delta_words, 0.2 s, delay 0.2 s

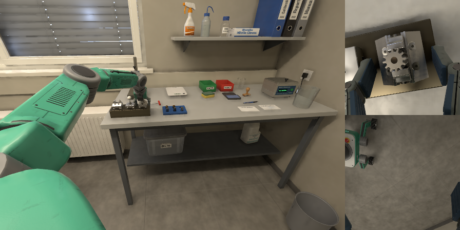R 562 145 -204, 0 100 0, 71 0 -71, 116. L -194 393 873, -5 87 50, 99 0 10, 70. Base. Head 45 28. Camera 466, 0 48 88, 100 0 0

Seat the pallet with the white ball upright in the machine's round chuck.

R right 0 L right 2 up 8 near 15 close 1 B500500500 E500500
